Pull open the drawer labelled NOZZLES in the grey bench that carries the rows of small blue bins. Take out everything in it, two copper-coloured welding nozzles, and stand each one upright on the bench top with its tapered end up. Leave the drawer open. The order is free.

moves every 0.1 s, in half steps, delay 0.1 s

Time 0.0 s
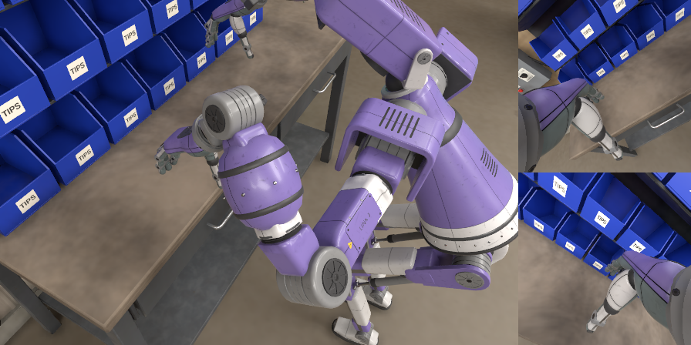C548 R482629471500600500413500549096t515488623i521606624m504606625r487607622e553607510 L469643379500600500587500451096t515512623i521394624m504394625r487393622e521648326

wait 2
R500502500
Re500496502 L500502500e502500500
Re500492504 Le502500500
Re500490504 Le502500500
Re502488506 Le502498500
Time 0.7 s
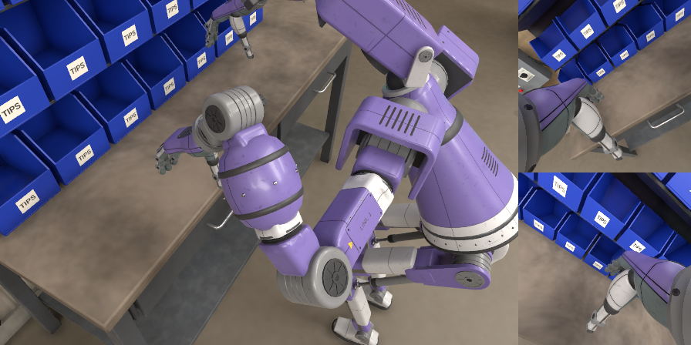C548 R482629471500600500413500549096t515488623i521606624m504606625r487607622e553606511 L469643379500600500587500451096t515512623i521394624m504394625r487393622e521648326

Re502486506 Le504498500
R500502500e502486506 Le504498500
Re500486506 Le504498502
Re500482506 L500502500e506498502
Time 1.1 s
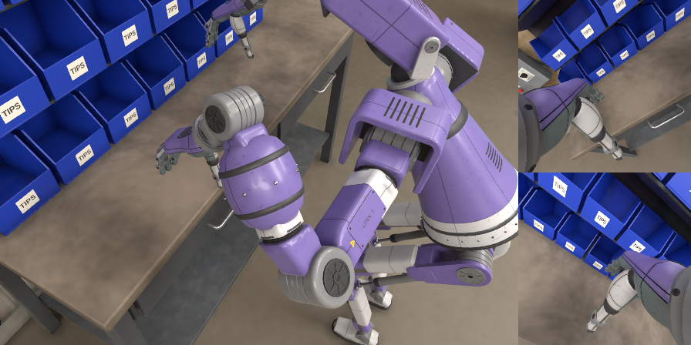C548 R482629471500600500413500549096t515488623i521606624m504606625r487607622e553603512 L469643378500600500587500451096t515512623i521394624m504394625r487393622e522648326

Re502480506 Le508498502
Re502482506 Le508498502
Re500482506 Le508496504
Re500480506 Le508496504
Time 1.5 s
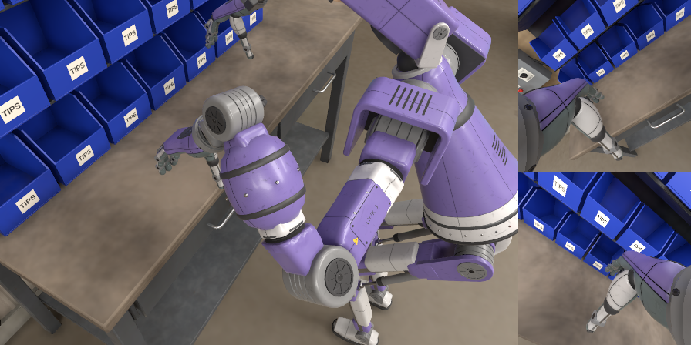C548 R482629471500600500413500549096t515488623i521606624m504606625r487607622e554599513 L469644379500600500587500451096t515512623i521394624m504394625r487393622e524648326

Re502480504 Le510496504
Re502482504 Le510496504
Re502482504 Le510494504
Re502480504 Le512494504
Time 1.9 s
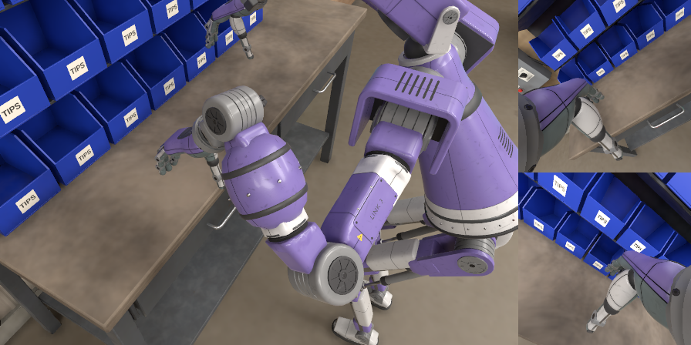C548 R482630471500600500413500549096t515488623i521606624m504606625r487607622e554595514 L469644378500600500587500451096t515512623i521394624m504394625r487393622e526647327

Re502480502 Le512492506
Re502478502 Le514492505
Re502478502 Le516490505
Re504476500 Le518488505
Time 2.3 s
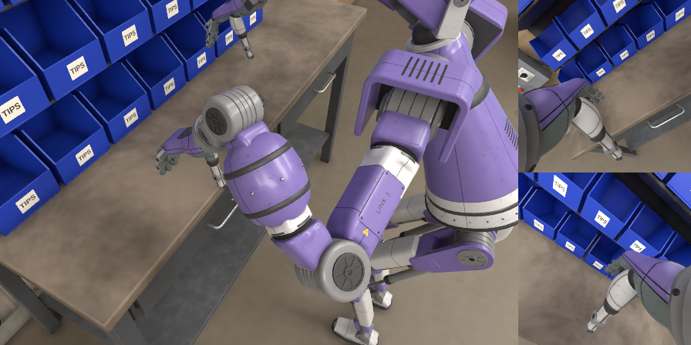C548 R482630471500600500413500549096t515488623i521606624m504606625r487607622e555590515 L469644379500600500587500451096t515512623i521394624m504394625r487393622e529645328

Re504474500 Le518486505
Re504476498 L500500500e518486505
Re504476498 Le518486505
R500500500e504480498 Le516486503
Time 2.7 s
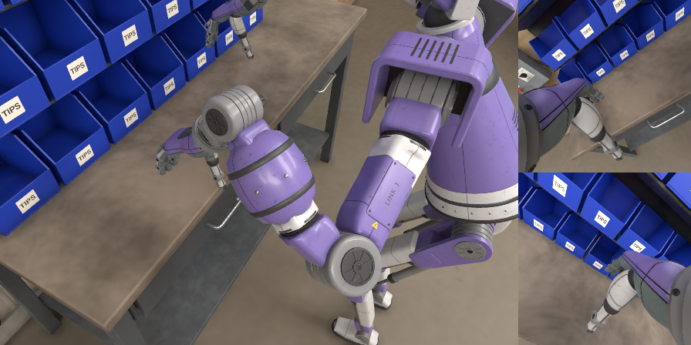C548 R482629471500600500413500549096t515488623i521606624m504606625r487607622e555585514 L469644379500600500587500451096t515512623i521394624m504394625r487393622e533642329

R500498500e504484498 L500500500e512490502
Re502488498 L500498500e508492502
R500496500 Le506494502
L500496500
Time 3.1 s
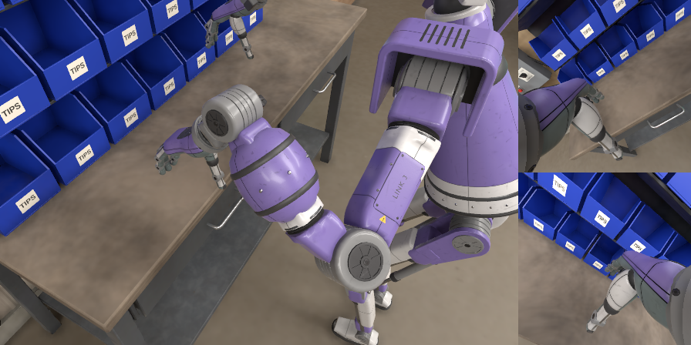C548 R482630471500600500413500549096t515488623i521606624m504606625r487607622e556581514 L469644379500600500587500451096t515512623i521394624m504394625r487393622e536640330

hold
L500498500
hold
hold
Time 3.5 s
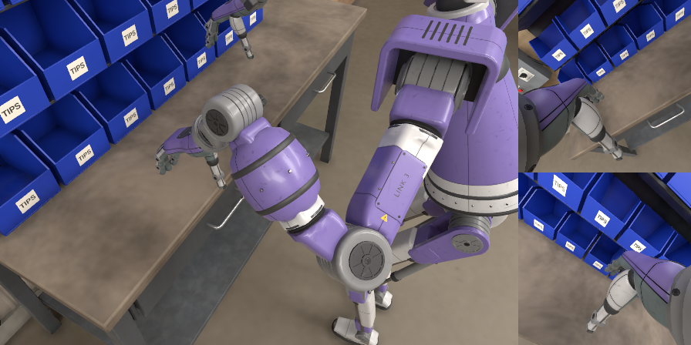C548 R482629471500600500413500549096t515488623i521606624m504606625r487607622e556581514 L469643379500600500587500451096t515512623i521394624m504394625r487393622e536640330

hold
L492518498502494508500t500496501i500504501m500504500r500505500
L484538497507488514500t500490501i500510501m500510500r500510500
L478556497509482520500t500490501i500512501m500512500r500512500
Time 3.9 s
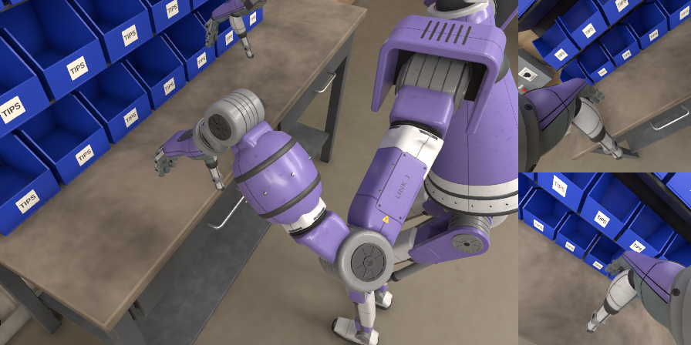C548 R482629471500600500413500549096t515488623i521606624m504606625r487607622e556581514 L467646378497600502589504454096t515510624i521397625m504396625r488396622e537641330

L476566497509480526500t500488500i500512500m500512500r500512500
L482576501511480528500t500488500i500511500m500512500r500512500
L496580508511484530500t500488500i500511500m500512500r500512500
L523580521513490531500t500487500i500511500m500512500r500512500
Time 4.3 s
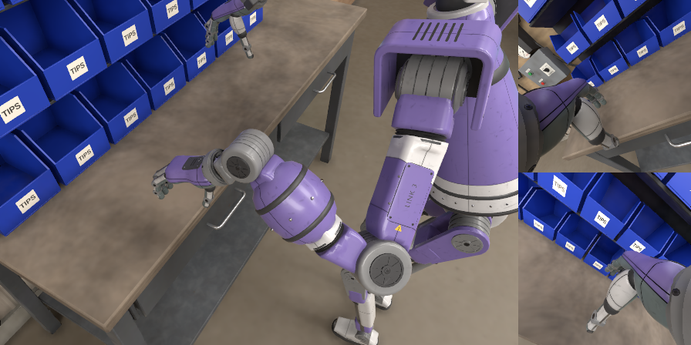C548 R482629471500600500413500549096t515488623i521606624m504606625r487607622e556581514 L462661378478597507592524468067t515494624i521413626m504412625r488412622e550656336

L545580532513498533500t500488500i500511500m500512500r500512500
L564574539513504531500t500490500i500506500m500507500r500505500
L572564543511508530500t500491499i500506499m500503499r500505500
L576562545511512528500t500501500i500503500m500502500r500502500
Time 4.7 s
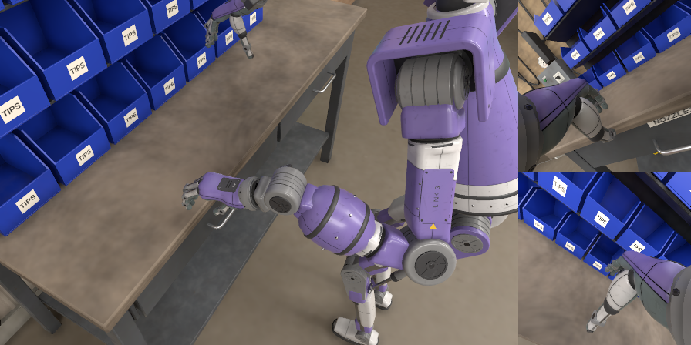C548 R482629471500600500413500549096t515488623i521606624m504606625r487607622e556581514 L472677386455588516583547472041t515481624i521424626m504425625r488424622e577668348

L576558547511514526500t500501500i500501500m500501500r500503500
L574560547511514524500t501485497i500509498m500505499
L566566545511512524500t500499500i500501500m500502500
L548574544511510524500t500492499i500505500m500503500
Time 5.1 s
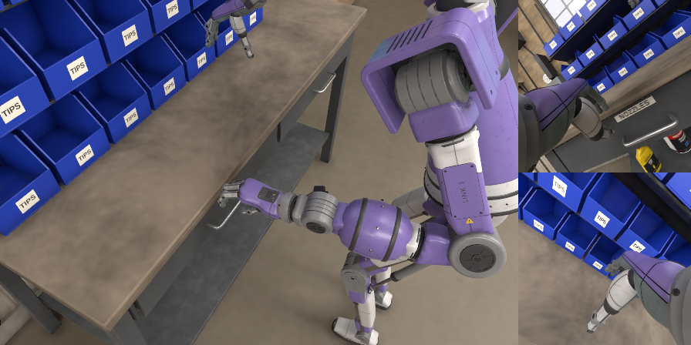C548 R482629471500600500413500549096t515488623i521606624m504606625r487607622e556581514 L488690397441576527569565468029t516473623i521431624m504428624r488427622e600662349

L528578539509508520500t499507501i500496501m500499501
L507566530507504514500
L495548518506502510500
L494526508
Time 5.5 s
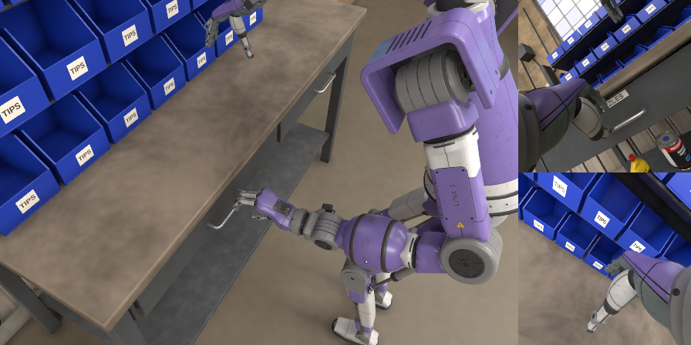C548 R482629471500600500413500549096t515488623i521606624m504606625r487607622e556581514 L493705405433566534558575470034t515477624i521428625m504428625r488427622e597661345

hold
hold
hold
hold
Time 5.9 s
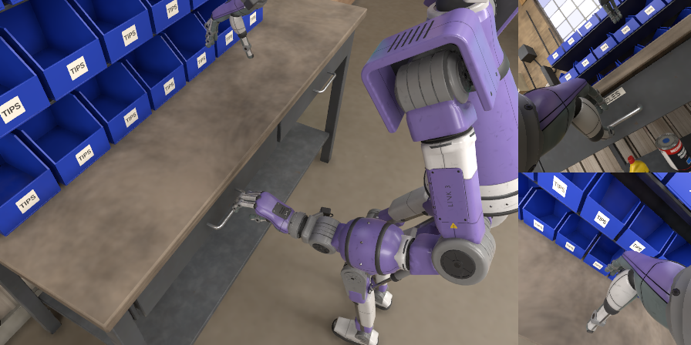C548 R482629471500600500413500549096t515488623i521606624m504606625r487607622e556581514 L492708406432565535557576470036t515478624i521428625m504428625r488427622e594662345

L484512509t500498500i500502500m500503500r500503500
L471526517t500496500i500505500m500505500r500505500
L463532520t501496500i500502500m500501500
L465532519t502485496i500508498m500504498r500505500
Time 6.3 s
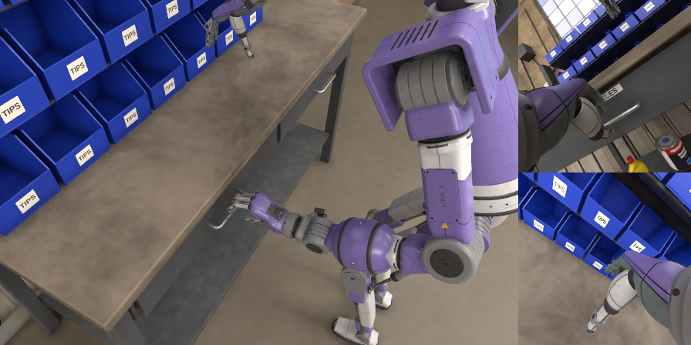C548 R482629471500600500413500549096t515488623i521606624m504606625r487607622e556581514 L488711408432565535557576470030t515476624i521431625m504431625r488431622e590665347

L469528517t500498500i500504500m500505500r500504500
L477522513t500499501m500504500r500505500
L486512507t499503502i500501501m500503501r500505500
Lt500499501i500504500m500505500r500505500
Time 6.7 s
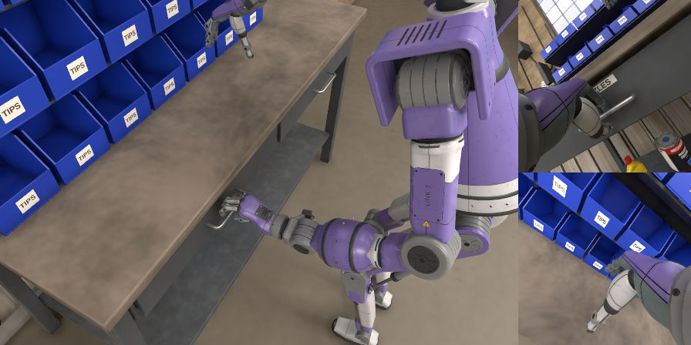C548 R482629471500600500413500549096t515488623i521606624m504606625r487607622e556581514 L482717411432565535557576470021t515471624i521435625m504435625r488436622e582669351

L502500500t500497500i500505500r500505500
Lt500496500i500505500m500505500r500505500
Lt500496500i500504500m500505500r500505500
L506500498t500496500i500505500m500505500r500500499
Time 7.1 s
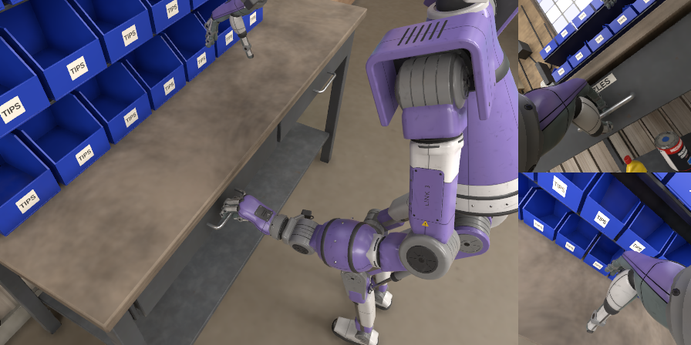C548 R482629471500600500413500549096t515488623i521606624m504606625r487607622e556581514 L482717411432565535557576470012t515468624i521441625m504441625r487441622e582669351

L525500485t500496500i500505500m500505500r500499499
L549500472t500496500i500501500m500503500
L570502459t500496500i500501499m500501499
L584502451t499496500m500500499
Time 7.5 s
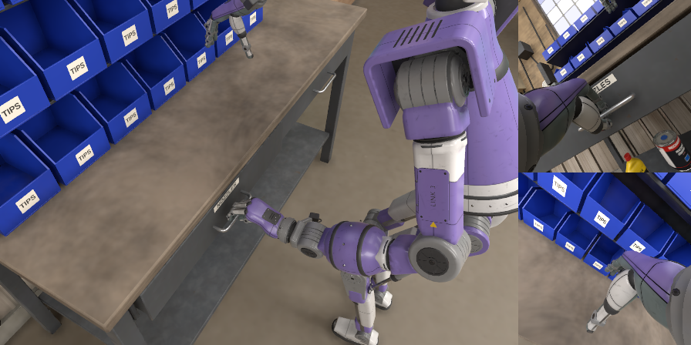C548 R481629471500600500413500549096t515488623i521606624m504606625r487607622e556581514 L489717408432565535558576470006t516463624i521442626m504443626r487439622e586667349

L590500446t499496500
L590500446t500496500
L590500446t501491497i499507498m500505498
L590500448t503477489i499516494m500509496r501505498
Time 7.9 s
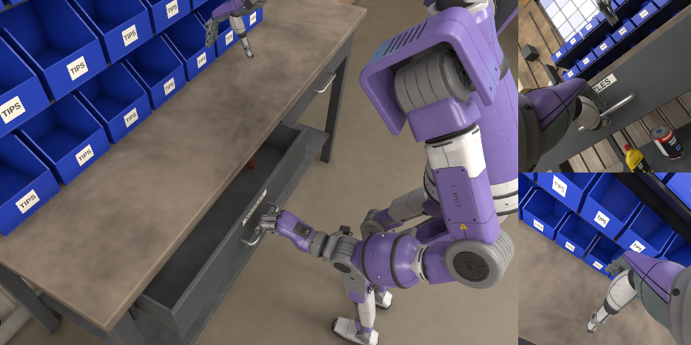C548 R481629471500600500413500549096t515488623i521606624m504606625r487607622e556581514 L507717397432565535558576470002t515458624i521441626m504442626r487438622e598658341

L588502448500500498500t505465478i498524489m501514493r501507497
L590500448t506464476i499524488m501513493r501507497e533448473
L588496448i498524488e531450477
L586494450t506467478m500509495e529454483
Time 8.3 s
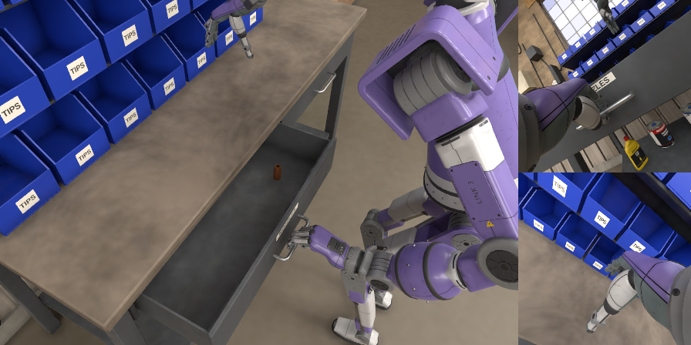C548 R481629471500600500413500549096t515488623i521606624m504606625r487607622e557580514 L527718386434566535559575470000t515452622i521445624m504448624r488442621e606647335

L586494451m501509496e529458487
L580494453e526462489
L564494461500498500500i499523488e520468491
L545494472t505474485i499518492m500507496r500503499
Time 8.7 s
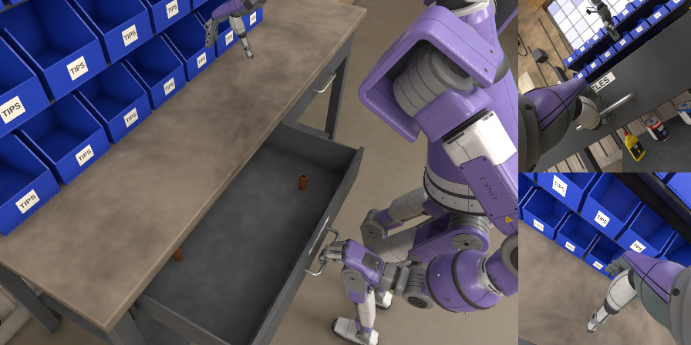C548 R481629471500600500413500549096t515488623i521606624m504606625r487607622e556580514 L544718376433566535559575470000t514452622i520446625m504449624r488442620e612639332

L533494481t501490496i500506498m500502499r500501500
L527494485t499500500i497499500m500499500r500499500
L518494491t499501499i495497500m500497500r500498500
L508496496t499501499i498498500m500497500r500497500
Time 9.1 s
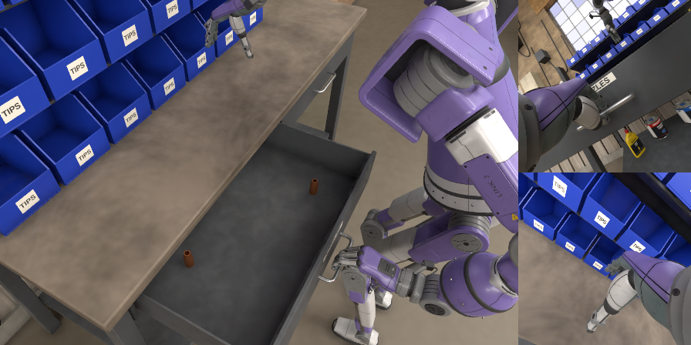C548 R481629471500600500413500549096t515488623i521606624m504606625r487607622e557580514 L551717373433566535559575470000t515455623i522445625m504448624r488441621e614636332

L504498498t500500499i499497500m500497500r500497500
L504498496t500505500i499494500m500494500r500494500
L514486493t500515501i500488500m500487500r500489500
L524472489t500523501i500485500m500481499r500487501
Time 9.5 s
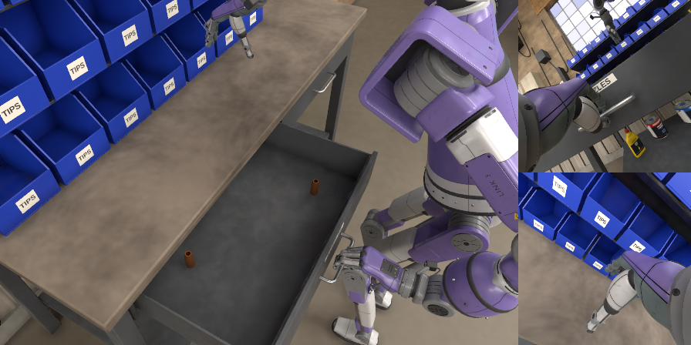C548 R482629471500600500413500549096t515488623i521606624m504606625r487607622e557580514 L552716372433566535559575470005t514460622i520440625m504441625r488436621e614635331

L529466485t501519501i501490500m500483499
L527464485t501509501m500493501r500496500
L523470487t500501501i500499501m500501502r500501500
L518478491m500504501r500502500
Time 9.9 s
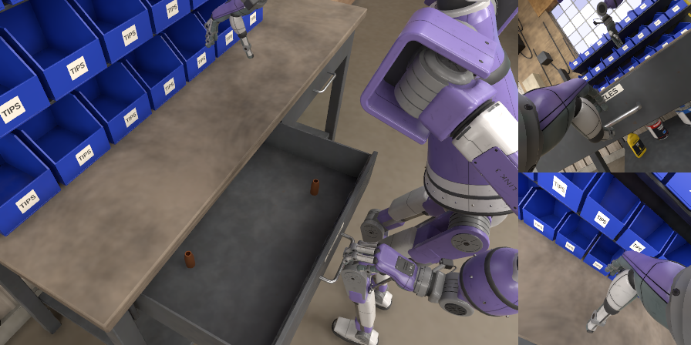C548 R482629471500600500413500549096t515488623i521606624m504606625r487607622e557580514 L558709369433566534559575470039t515480624i521428625m504424625r488425621e617627329

L510488494t500499500
L502496498
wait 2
Lt500501500i500499500m500501500
Lt500508501i499490501m500508496r500506498
Lt500520502i497478501m501522479r500519487
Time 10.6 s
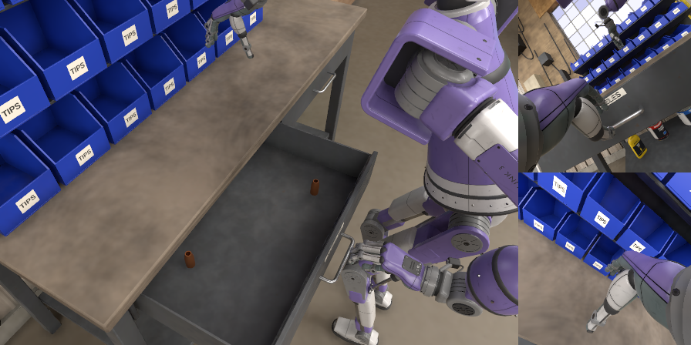C548 R482629471500600500413500549096t515488623i521606624m504606625r487607622e557580514 L559707368433566534559575470037t515479624i521427626m504428625r488427622e618624329

Lt500528500i495472499m502528459r502530467
Lt500525497i496478496m502519460r502526454
Lr502512461
Li499495499m500500488
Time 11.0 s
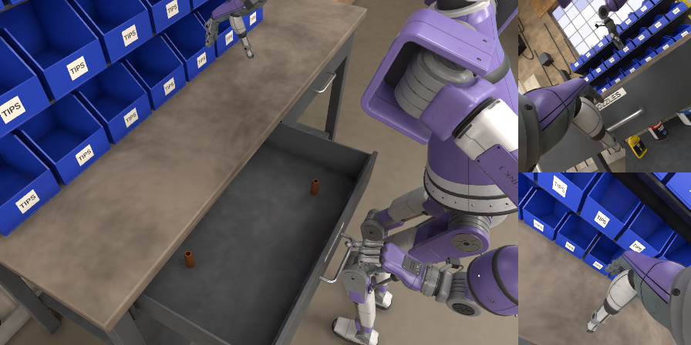C548 R482629471500600500413500549096t515488623i521606624m504606625r487607622e557580514 L559707368433566534559575470063t515506625i516399625m506457587r489458589e618624329

Lr500500492
Lr500500497
Lm500500499
L494492498498498500500t500490502i500511502
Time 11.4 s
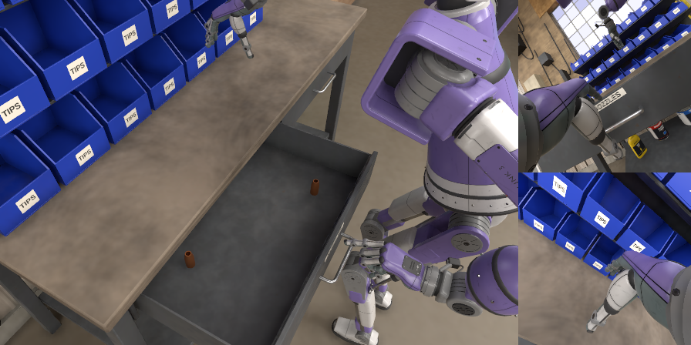C548 R482629471500600500413500549096t515488623i521606624m504606625r487607622e557580514 L559707368433566534559575470072t515512623i515394623m506456575r490460567e618624329

L482470495498488500500t500484502i500516502
L470448491500480500500t500484501i500516501
L457428488500472500500t500488500i500512500
L445422486500468500500t500490500i500512500
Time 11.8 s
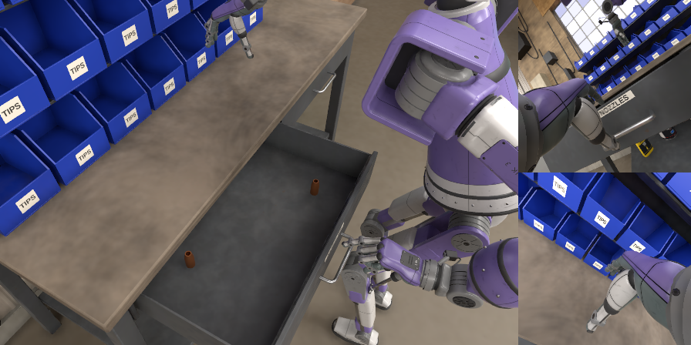C548 R482629471500600500413500549096t515488623i521606624m504606625r487607622e557580514 L555700367431566528561575475050t515498625i515409626m506457575r490460566e621619329

L433422485502470498500t500495500i500503500
L421436485508476494500t501482499i501515499m500500498r500500498
L407452486514482489500t500498500i500503500m500500499r501500500
L399470488519490485500t500498500r500500501e479514483
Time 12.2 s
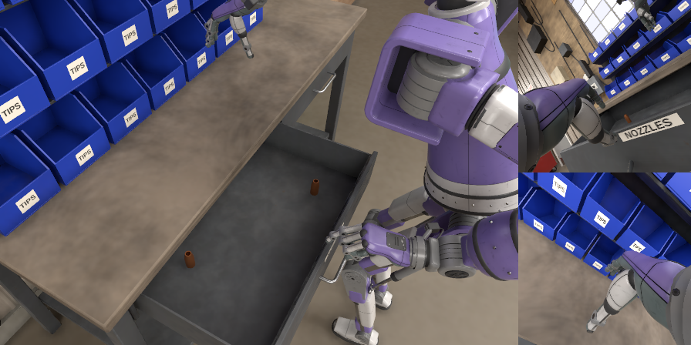C548 R482629471500600500413500549096t515488623i521606624m504606625r487607622e557580514 L541685363428568515568573490034t515487625i515420625m506457574r490460566e628610333

L394486490523498481500m500500501r500500501e461530470
L394498490525504479500
L394508492525506479500
L396516494527506477500
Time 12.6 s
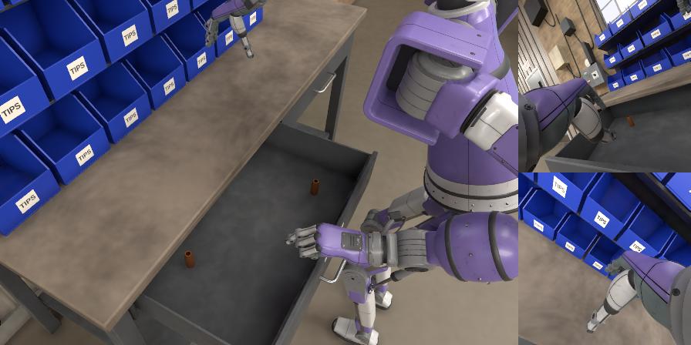C548 R482629471500600500413500549096t515488623i521606624m504606625r487607622e557580514 L519681360438574525577564503031t515485625i515422626m506457574r490460566e620615327

L398520494527504477500
L402524494525502477500
L406530498525500475500
L412534498525498473500
